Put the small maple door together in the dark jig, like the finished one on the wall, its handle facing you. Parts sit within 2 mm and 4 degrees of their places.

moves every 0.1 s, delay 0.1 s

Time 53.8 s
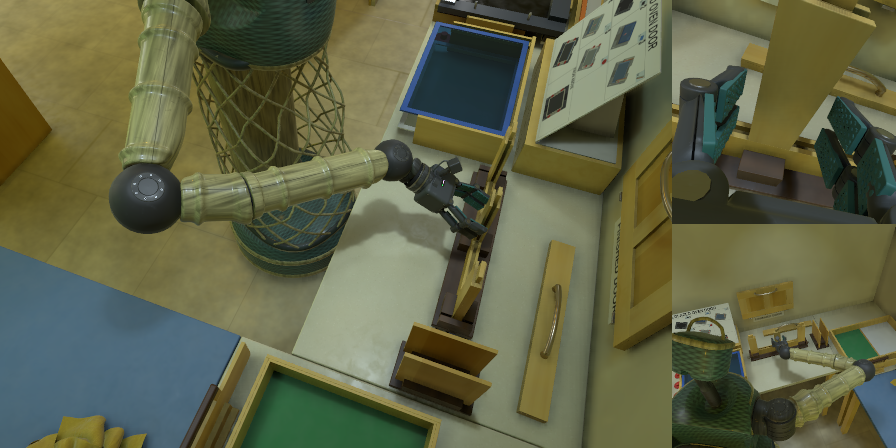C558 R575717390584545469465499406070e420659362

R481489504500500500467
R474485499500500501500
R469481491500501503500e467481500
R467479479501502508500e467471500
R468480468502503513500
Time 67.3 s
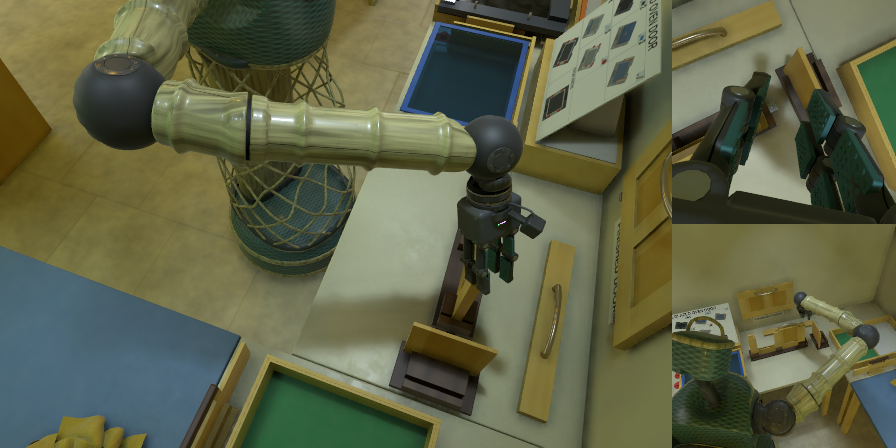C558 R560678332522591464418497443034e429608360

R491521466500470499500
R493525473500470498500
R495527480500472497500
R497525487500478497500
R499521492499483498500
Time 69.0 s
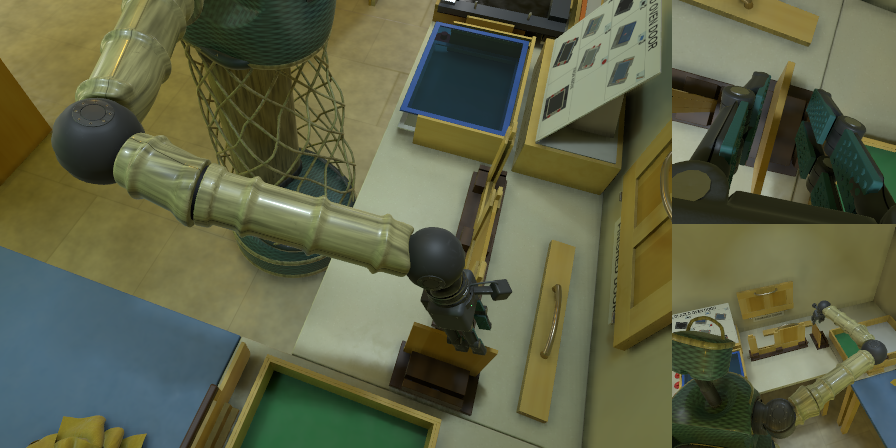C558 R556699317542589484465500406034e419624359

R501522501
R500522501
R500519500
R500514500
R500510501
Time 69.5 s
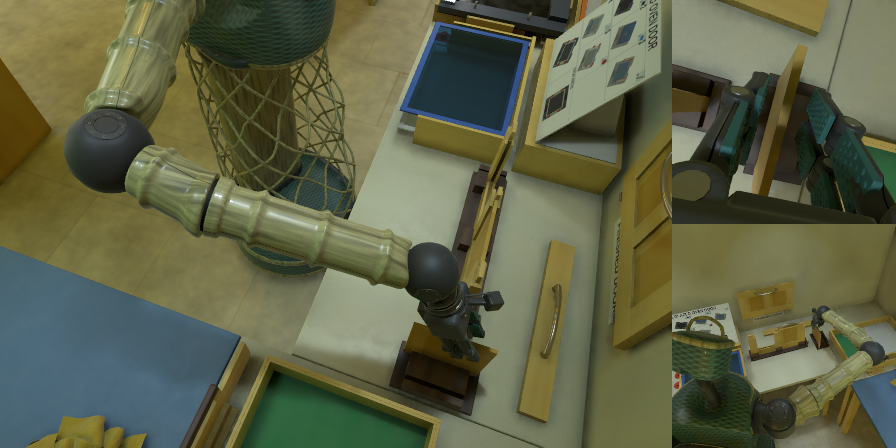C558 R556710317542590484465500406034e421627359

hold
hold
R500499501500500500466
hold
hold
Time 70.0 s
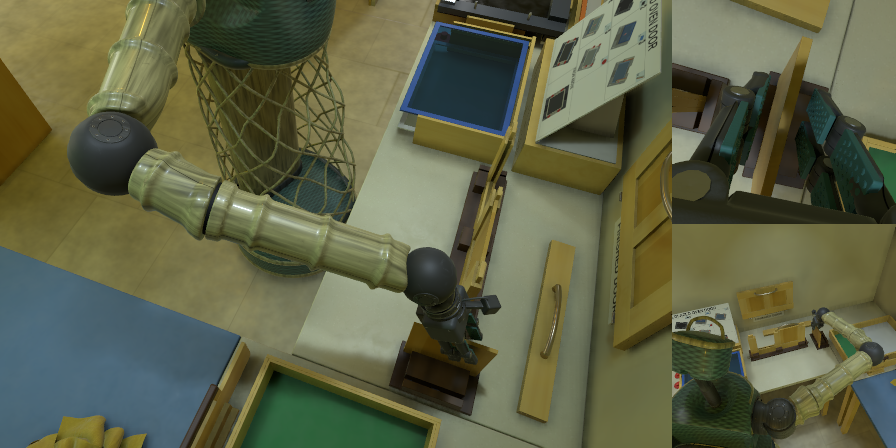C558 R556711317542590484465500406027e421628359

hold
hold
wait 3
R500496501
R500491501
R501483500
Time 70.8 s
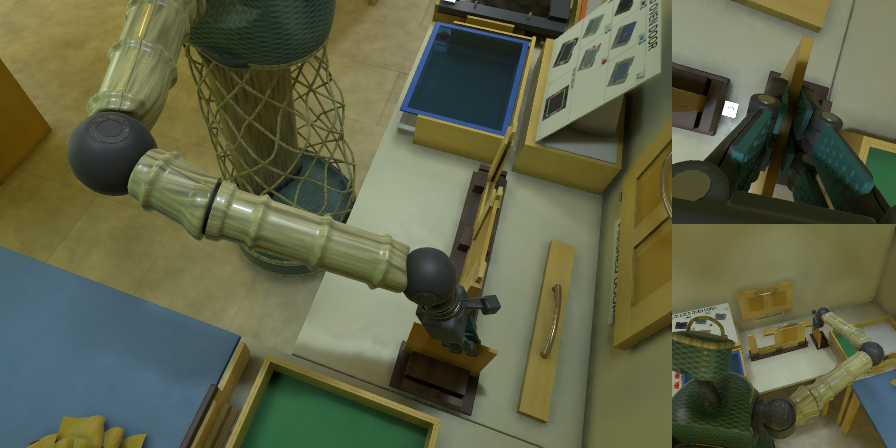C558 R556711317542590484465500406007e421627359

R501476501
R500467502500502501500
R500459503499505503500
R501453505499509505500e504477502
R503450509498513507500e511475502
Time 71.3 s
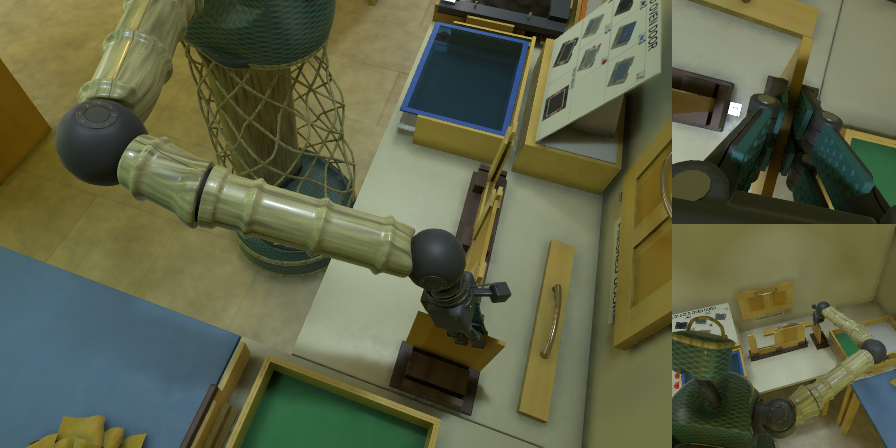C558 R556694318538590482461498408007e420618359

R504450514498517508500e517470503
R505447519497520508500
R506450526496522508500
R507450530496522507500
R509454534496522505500
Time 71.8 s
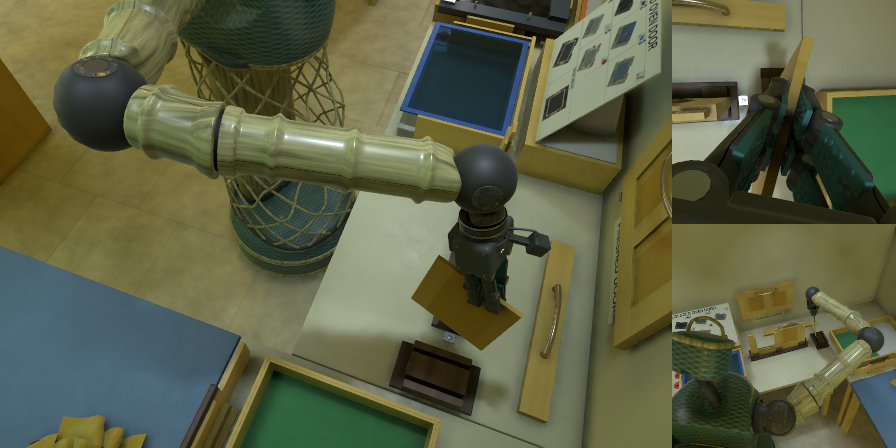C558 R558668327518593467433487427007e431601362

R511457538496522504500
R512462542496521503500e532473511
R514466546496521502500
R516471549496521501500
R517476550496521500500
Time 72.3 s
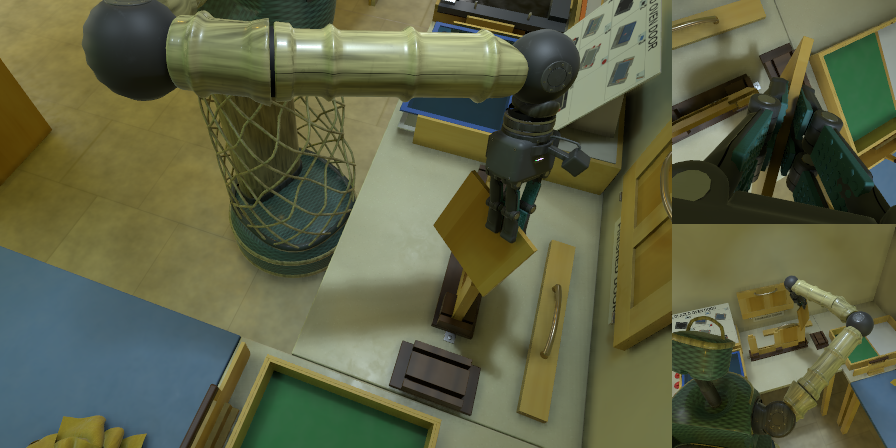C558 R564647348498591458411479460007e447585368

R518482553496521498500
R519487554496521497500
R520494554497520496500e538490516
R521500553497520494500e538495515
R521506551498521493500e537498515
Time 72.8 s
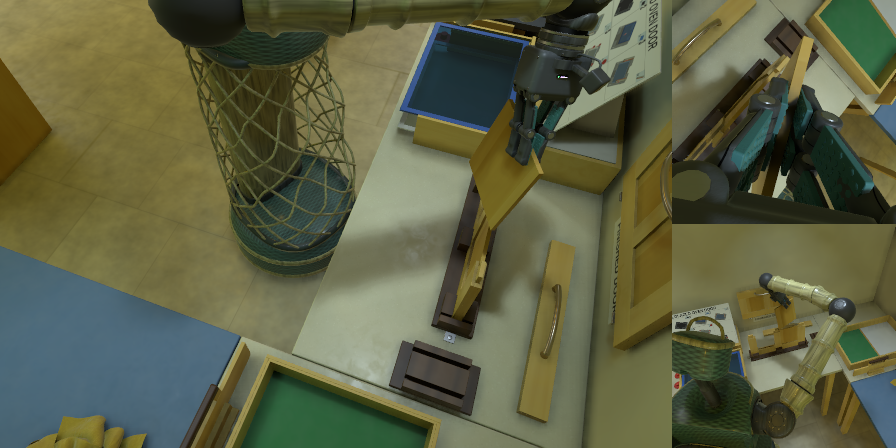C558 R573640376486588454401483498007e467578377

R521510550499520492500e535490520
R520515546499518492500e531485522
R518518540500515492500e527493517
R514519530501510494500
R509518519501506496500
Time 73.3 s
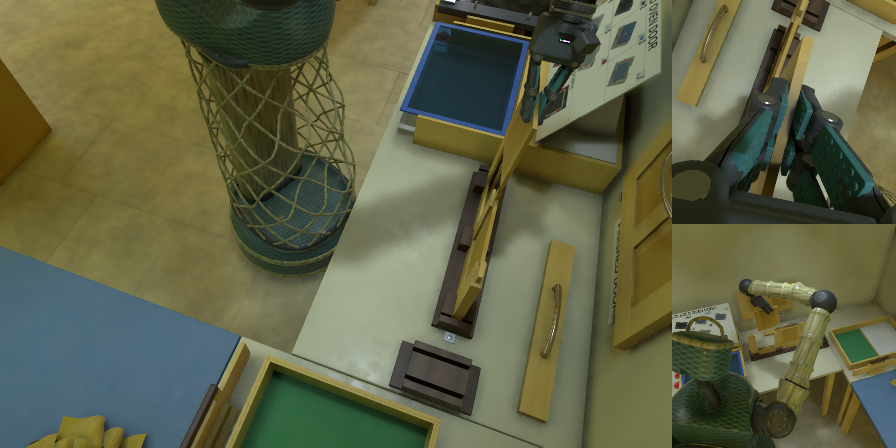C558 R584648401484589457405498530007e483575386

R505513510
R502508505500501499500
hold
hold
hold
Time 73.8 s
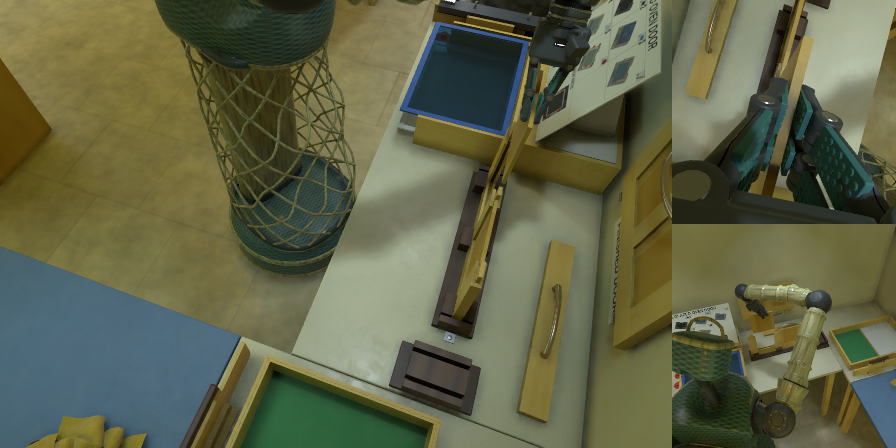C558 R586653405485589458406500534007e485576387

hold
hold
hold
R499500500
hold
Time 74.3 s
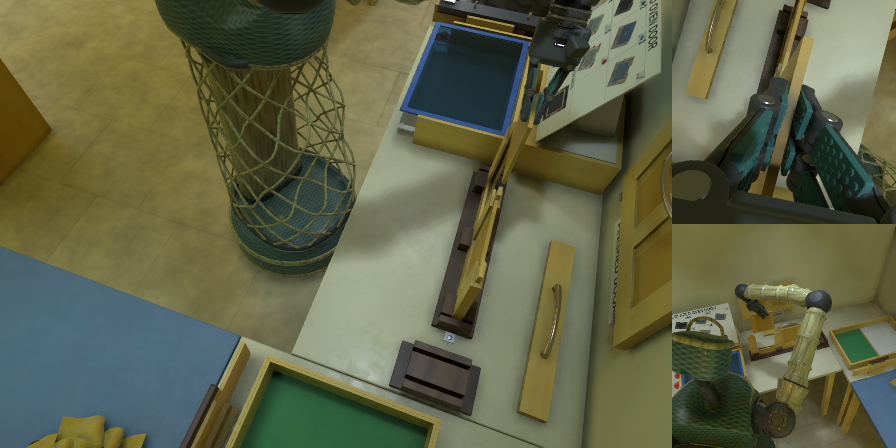C558 R586653405485589458406500534007e485576387

hold
hold
hold
R500500501
R500502501
R500504501
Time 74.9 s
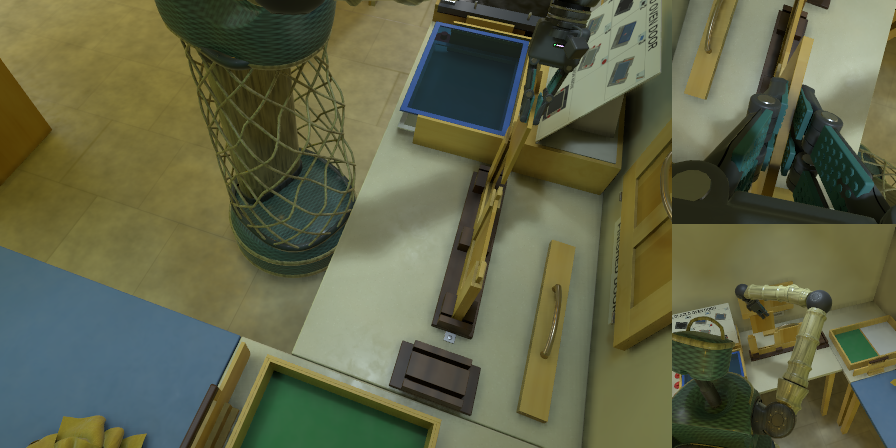C558 R586653404485589458406500534007e485576386

R500506501
R500508501
R500510501
R500511501
R500512500
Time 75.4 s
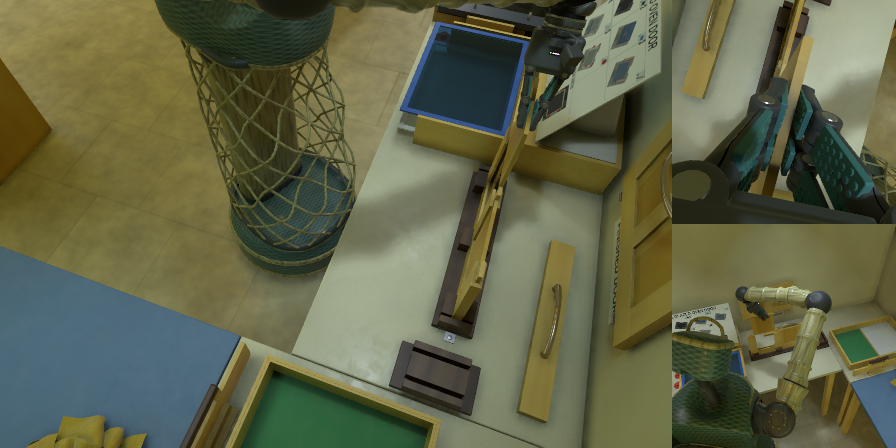C558 R586658405485589458406500534007e486578386

R500512500
R500512501
R500509501
R500505500
R500502500
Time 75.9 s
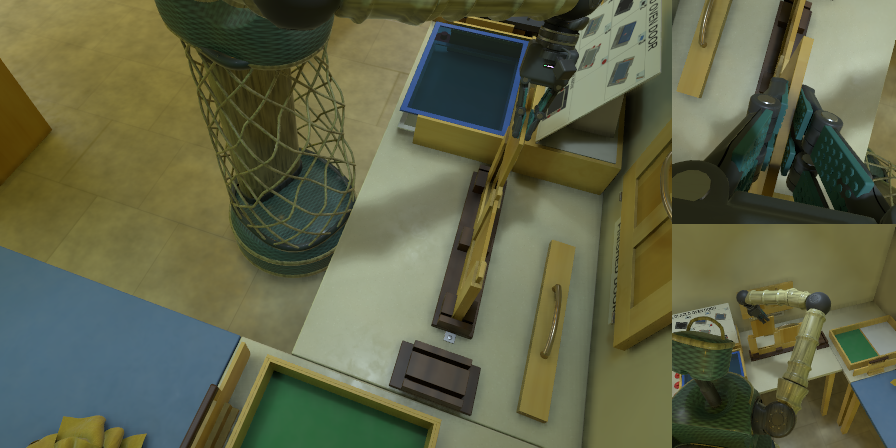C558 R586664405485589458406500534007e487581385

hold
hold
hold
R500505501
R500513501
R500524500e505515496
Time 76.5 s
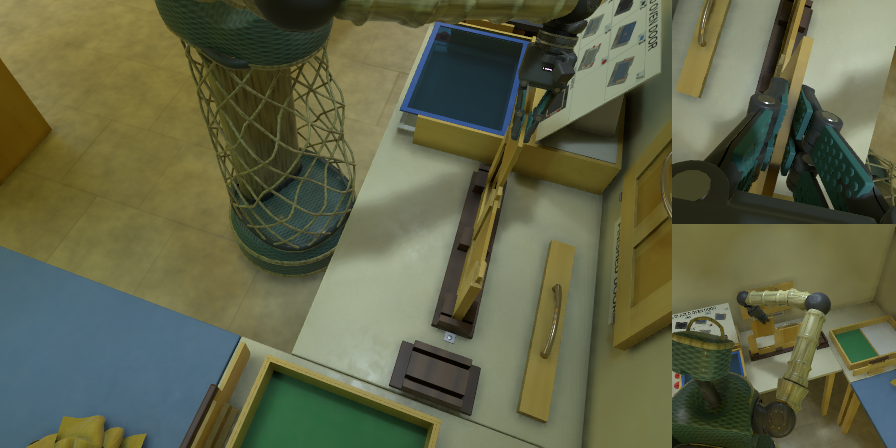C558 R586667405485589458406500534007e488582385

R500531500
R500536500
R500536501
R500536502
R500534501500500500500
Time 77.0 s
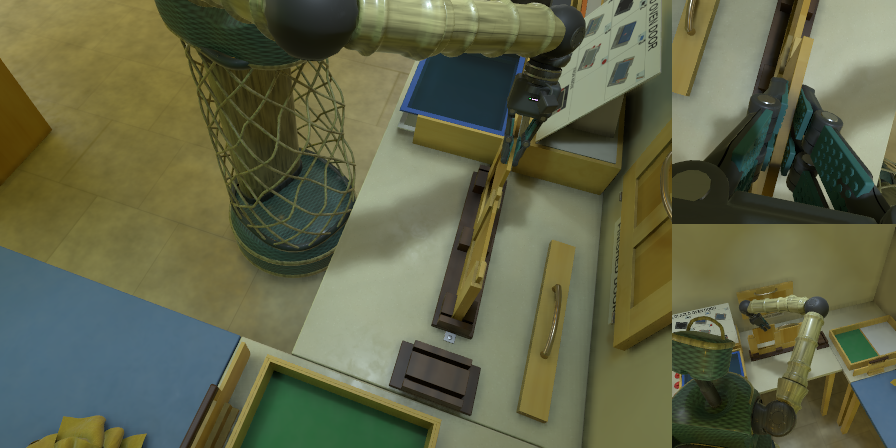C558 R586686405485589458406500535007e492592384

R500530501
R500525500
R500520500
R500514501e502511498
R500509501
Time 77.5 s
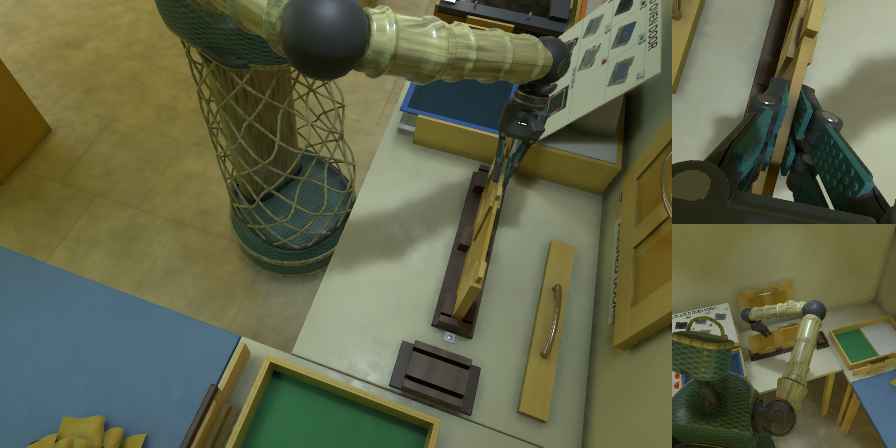C558 R586699405485589458406500535007e495599383

R499506500
hold
hold
hold
R500503500500500501527
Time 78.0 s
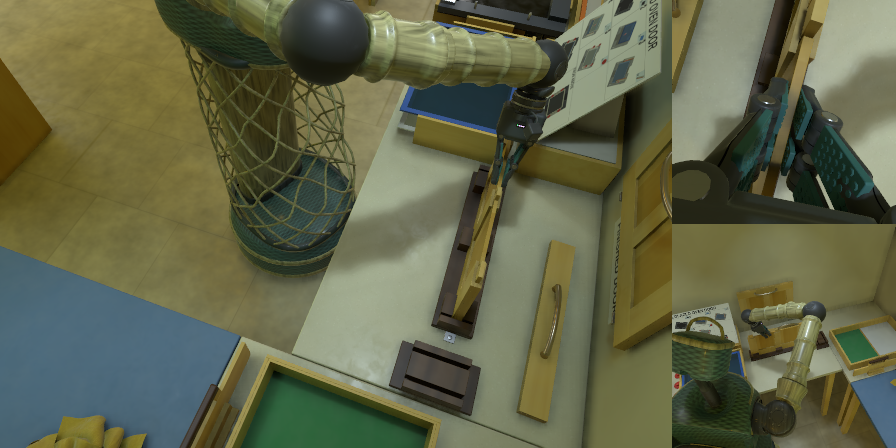C558 R586699405485589458406500535007e495600383

hold
hold
hold
R500499500
hold
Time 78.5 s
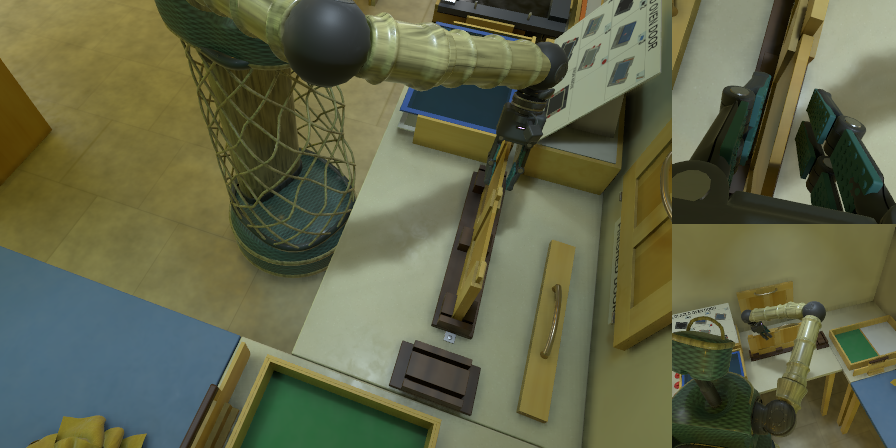C558 R586700405484589458406500535034e496600383

R500500500
hold
hold
R500496501
R500492500
R500485500
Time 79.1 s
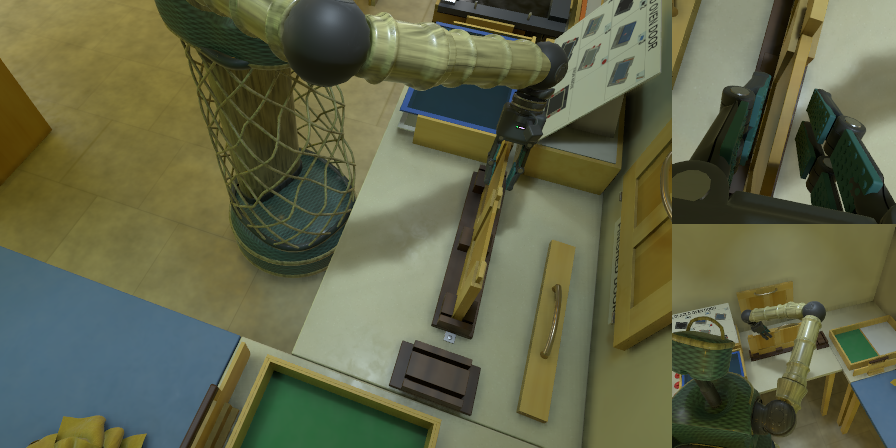C558 R586699405484589458406500535034e495599383

R500478500500500500518
R502472498
R504469495
R507472489
R510479483501500500500
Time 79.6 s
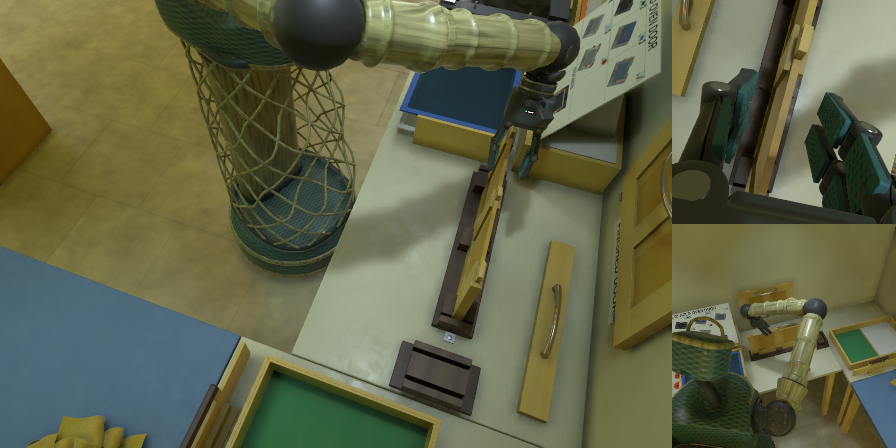C558 R587686403484589458406500534052e492592384

R514490475502500499500
R518500468503500498500
R520510462505500496500e497520491
R521517458507499494500
R520525455509499492500
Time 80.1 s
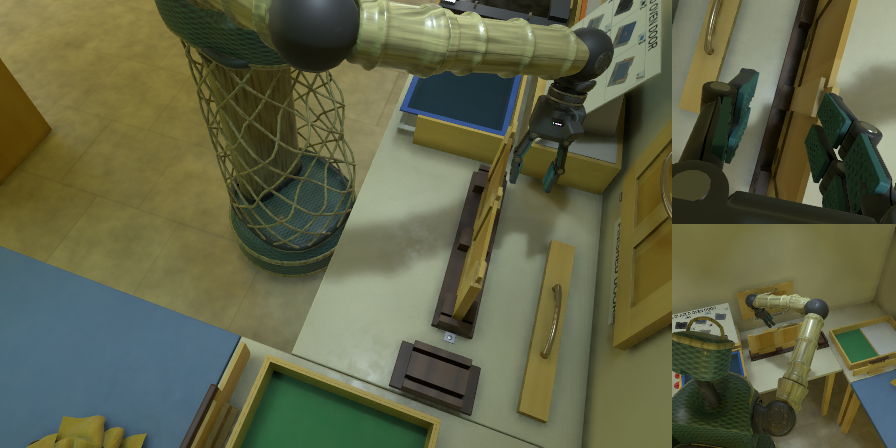C558 R596685387488593464406501535052e491599381

R519528454510499491500
R518531455509499490500
R517534456508500490500
R515536457508500490500
R513538458507500489500
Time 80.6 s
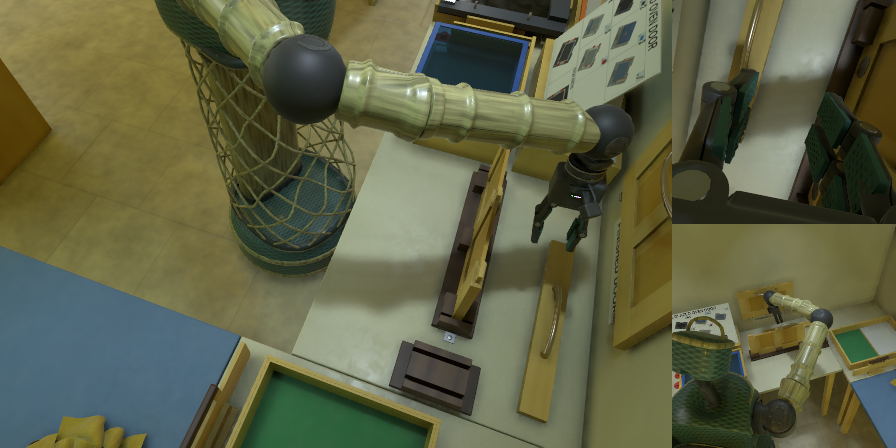C558 R606701362503598481407509535052e488617375

R510538460506500489500
R509537464505500489500
R507532471503500491500
R505526480501500492500
R503517489
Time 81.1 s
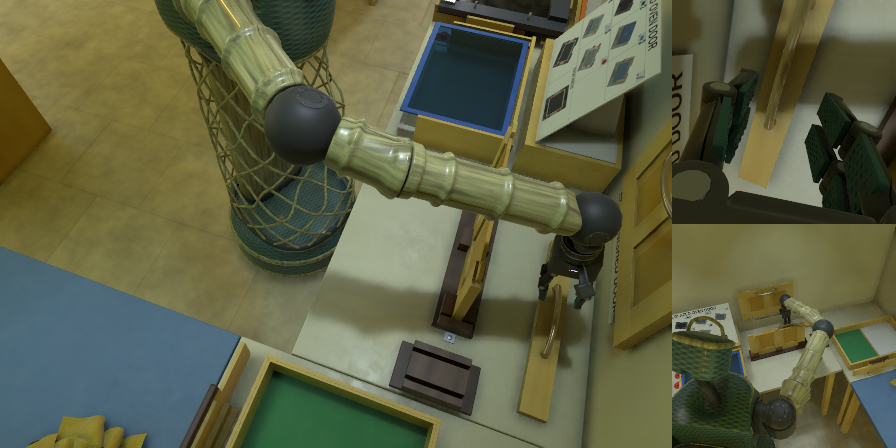C558 R611720343519598491409521537052e486634373

R501510496500500497500
R501503499
hold
hold
R500500501
hold
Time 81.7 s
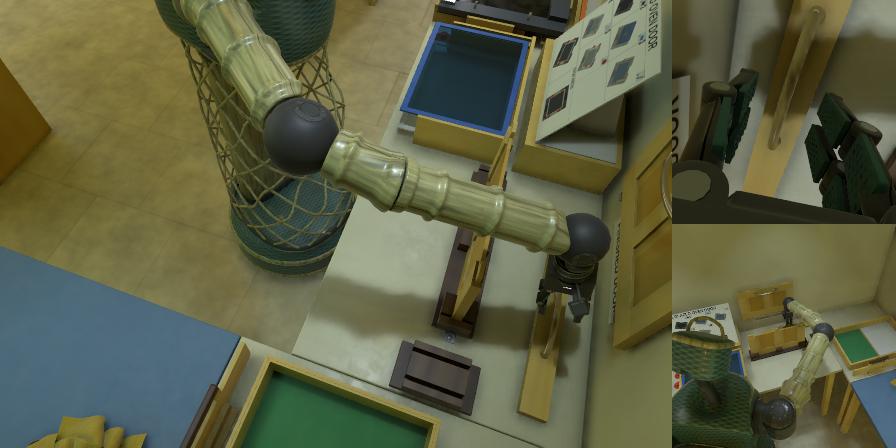C558 R611723341523597491410525537052e485636373

hold
R500502500500500501500
R500505500500500502500
R500511500501499503500
R499516500502499505500
R499520499503500508500
